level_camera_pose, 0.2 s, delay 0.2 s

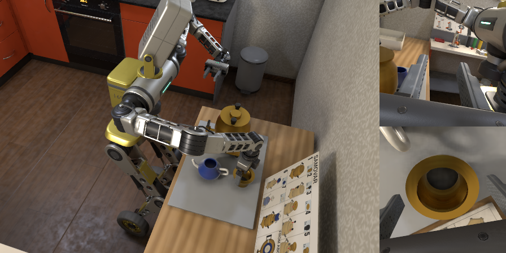R 286 1125 795, 1 100 0, 59 0 81, 110. L 138 925 1192, -37 -12 -92, -93 0 37, 40. Base. Camera 1202, 3 73 69, 100 -5 0
R571781449501600500559500581110 L534731548463488408407500537040 B500500500

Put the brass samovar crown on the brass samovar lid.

R572785449501600500559500581110
